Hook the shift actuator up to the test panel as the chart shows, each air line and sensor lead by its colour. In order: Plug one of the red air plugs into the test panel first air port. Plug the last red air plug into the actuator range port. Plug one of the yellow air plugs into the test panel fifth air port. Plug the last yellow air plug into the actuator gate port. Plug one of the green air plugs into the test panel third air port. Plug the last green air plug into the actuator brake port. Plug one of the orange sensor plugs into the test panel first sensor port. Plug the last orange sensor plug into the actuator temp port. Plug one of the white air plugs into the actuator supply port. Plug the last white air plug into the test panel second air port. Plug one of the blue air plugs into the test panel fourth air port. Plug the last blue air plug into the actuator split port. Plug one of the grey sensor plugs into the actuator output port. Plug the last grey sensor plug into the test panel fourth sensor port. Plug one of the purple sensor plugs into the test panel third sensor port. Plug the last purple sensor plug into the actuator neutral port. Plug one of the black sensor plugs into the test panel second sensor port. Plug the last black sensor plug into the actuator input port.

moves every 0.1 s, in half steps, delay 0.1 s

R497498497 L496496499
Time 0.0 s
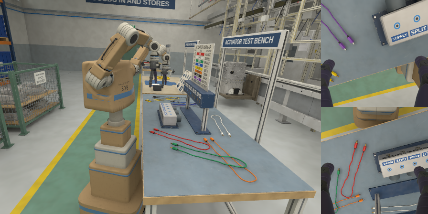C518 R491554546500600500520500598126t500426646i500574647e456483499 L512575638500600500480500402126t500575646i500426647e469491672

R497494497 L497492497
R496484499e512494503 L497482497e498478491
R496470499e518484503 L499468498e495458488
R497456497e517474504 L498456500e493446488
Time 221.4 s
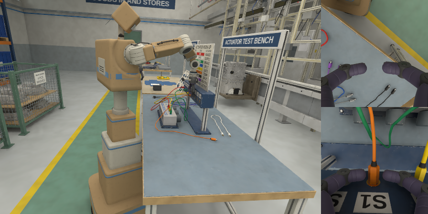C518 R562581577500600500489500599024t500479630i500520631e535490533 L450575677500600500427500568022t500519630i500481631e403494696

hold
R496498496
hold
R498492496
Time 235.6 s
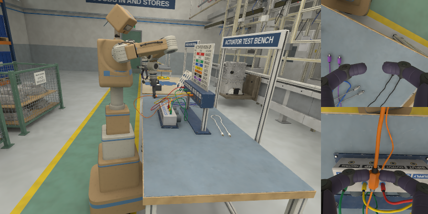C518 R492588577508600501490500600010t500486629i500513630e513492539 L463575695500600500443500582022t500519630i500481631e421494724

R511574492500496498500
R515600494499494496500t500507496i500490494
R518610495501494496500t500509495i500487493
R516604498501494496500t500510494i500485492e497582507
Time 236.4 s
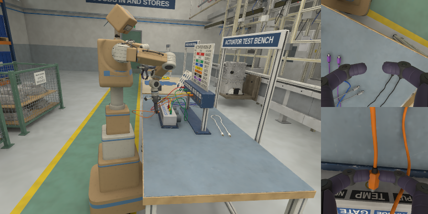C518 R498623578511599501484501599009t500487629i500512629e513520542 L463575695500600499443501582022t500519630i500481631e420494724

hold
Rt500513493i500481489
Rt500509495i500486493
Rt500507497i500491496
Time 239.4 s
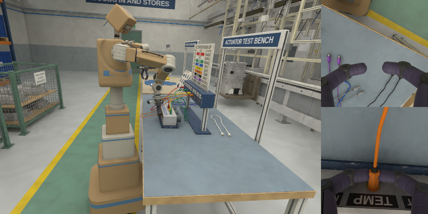C518 R504626577511599502486500599009t500487630i500512629e514521539 L463575695500600499443500582022t500519630i500481631e421494723

R496498499
hold
hold
R495496497t500514491i500482490
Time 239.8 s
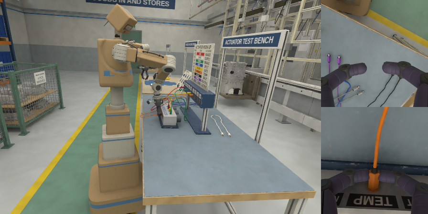C518 R503626577512599502486500599009t500487630i500512629e514521539 L463575695500600499443500582022t500519630i500481631e421494723

R493498497t500510494i500487494
Rt500508495i500490496
Rt500510494i500488494 L497496496
Rt500511492i500485492
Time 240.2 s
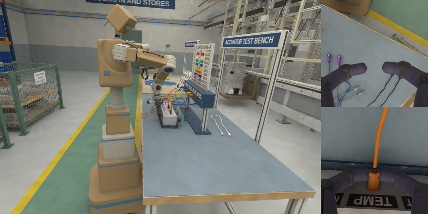C518 R503626577512599502486500599009t500486630i500512629e514521539 L463575695500600499443500582022t500519630i500481631e420494724

Rt500513491i500483490
R498498498t500514490i500481489
hold
hold
hold
R500498498
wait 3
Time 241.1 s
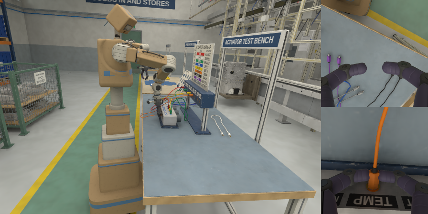C518 R503626577512599502486500599009t500486630i500512629e514521539 L463575695500600499443500582022t500519630i500481631e420494724

Rt500513491i500482490
Rt500507496i500491496
Rt500499500i500499500
Rt500498500i500502500
Rt500496500i500504500
Rt500494499i500507500
Rt500494500i500507501
Rt500497500i500505501
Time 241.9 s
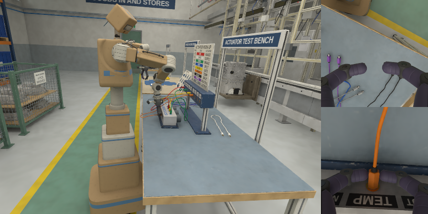C518 R504626577512599502486500599018t500482630i500516630e514521539 L463575695500600499443500582022t500519630i500481631e420494723

Ri500502501
Rt500501500
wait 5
R497498496
hold
R499498496
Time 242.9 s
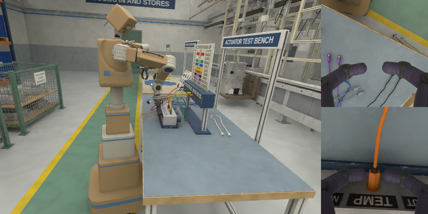C518 R503626577512599502486500599025t500479630i500520631e514521539 L463575695500600499443500582022t500519630i500481631e420494724

hold
hold
R491468497
R485438496
R481416495
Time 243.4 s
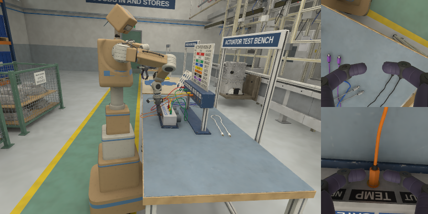C518 R503621577512599502486500599025t500479630i500520631e514520539 L463575695500600499443500582022t500519630i500481631e420494724

R475408496
R459412494e500436514
R440432491e490448528
R426460489e484472545
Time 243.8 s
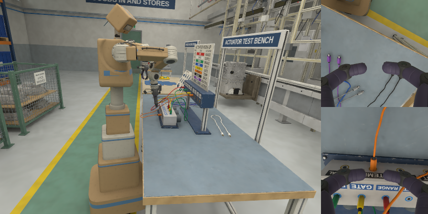C518 R496604577512599503486499599025t500479630i500520631e515507539 L463575695500600499443500582022t500519630i500481631e420494724

R420486490e478488558
R444496492e483492545
Re492496517
hold
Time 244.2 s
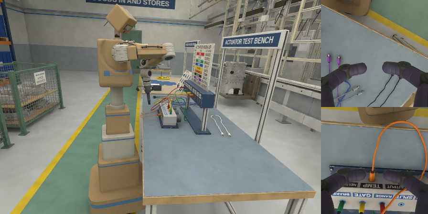C518 R483601575512599502486500599025t500479630i500520631e511502550 L463575695500600499443501582022t500519630i500481631e421493723

hold
E498500
E486500
E469500
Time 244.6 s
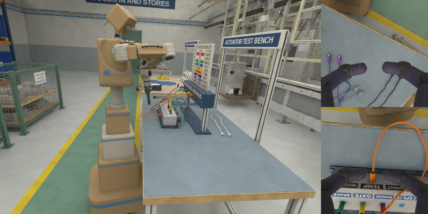C518 R483601575512599502486500599025t500479630i500520631e511503550 L463575695500600499443500582022t500519630i500481631e421493724

E461500
E469500
hold
hold
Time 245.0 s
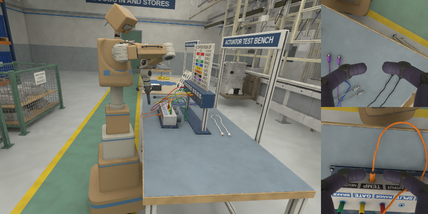C518 R483601575512599502486500599025t500479630i500520631e511503550 L463575695500600499443500582022t500519630i500481631e421493724

hold
hold
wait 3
B499498504
B496495512
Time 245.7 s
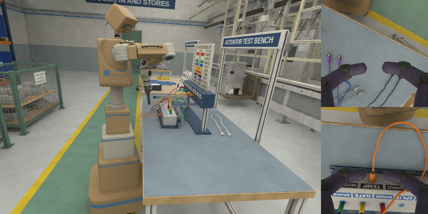C518 R483601575512599502486500599025t500479630i500520631e511503550 L463575695500600499443500582022t500519630i500481631e420493723

B493492521
B490489529
B488485537
B486482545
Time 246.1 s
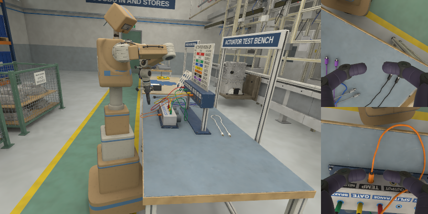C518 R482601575511599502481500598025t500479630i500520631e512503551 L455575693500600499439500579022t500519630i500481631e411493720

B483479553
B481476560
B480473566
B478471571
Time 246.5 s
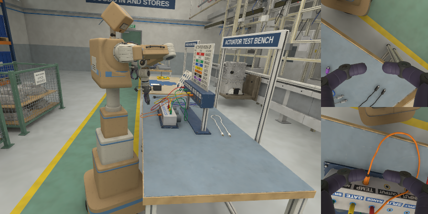C518 R479601574511599504464500593025t500479630i500520631e512503556 L431575686500600499426501567022t500519630i500481631e380493701

B476469575
B476467578
B475466582
B474465585
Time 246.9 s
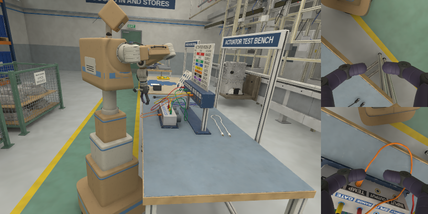C518 R476601572510599506446500584025t500479630i500520631e512503561 L408575673500600500414501551022t500519630i500481631e358493682

B474465584
B474464586
B475466583
B475467580
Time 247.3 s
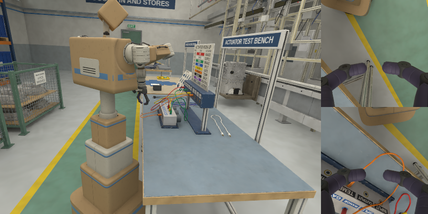C518 R472601569508599509427500568025t500479630i500520631e511503567 L381575649501600500404501528022t500519630i500481631e331493645

B475467579
B477469575
B479471570
B480473565
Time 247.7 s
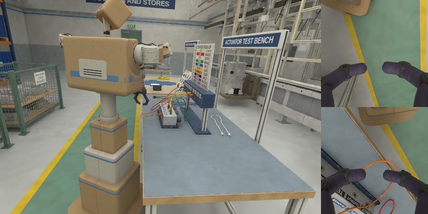C518 R470601565506599510412500547025t500479630i500520631e507503574 L361575620501600500400501503022t500519630i500481631e312493599

B481476559
B483479553
B486482545
B488485538
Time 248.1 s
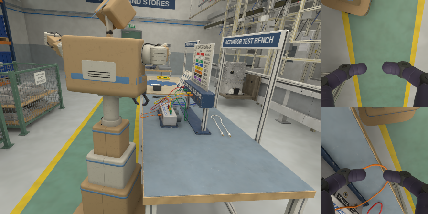C518 R468601563504599511406500533025t500479630i500520631e504503576 L353575600501600500401501488022t500519630i500481631e308493576

B491489528
B493492520
B496495511
hold
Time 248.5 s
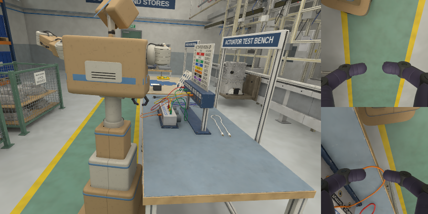C518 R468601561503599511403500524025t500479630i500520631e502503578 L349575587501600500402501478022t500519630i500481631e307493559

hold
hold
hold
hold
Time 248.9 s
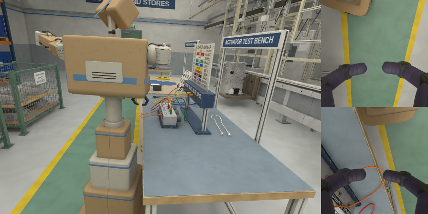C518 R468601561503599511403500524025t500479630i500520631e502503578 L349575587501600500402500478022t500519630i500481631e307493559

B501500497
B503501489
B507503475
B511505461
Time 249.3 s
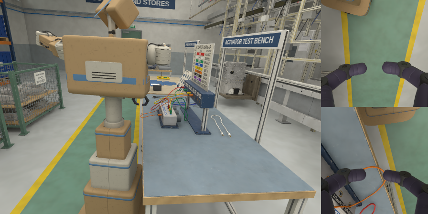C518 R469601561503599511403500525025t500479630i500520631e503503577 L350575588501600500402501480022t500519630i500481631e308493561

B515506448
B517507439
B519507431
B521508424
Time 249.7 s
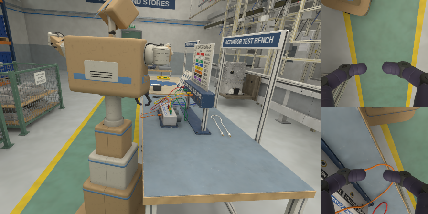C518 R474601562505599511408500539025t500479630i500520631e511503573 L361575606501600500400500493022t500519630i500481631e315493584

B522508424
B522508425
B520507430
B518507436
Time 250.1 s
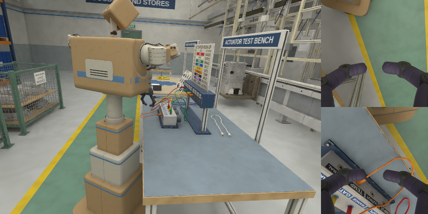C518 R485601561507599509420500560025t500479630i500520631e524503561 L386575631500600500402500518022t500519630i500481631e339493625

B515506446
B512505458
B508503472
B504502486
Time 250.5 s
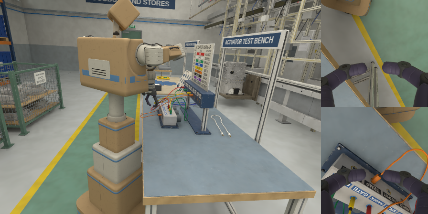C518 R491601558508599508430500571025t500479630i500520631e529503554 L403575643500600500405500532022t500519630i500481631e353493641

hold
hold
hold
hold
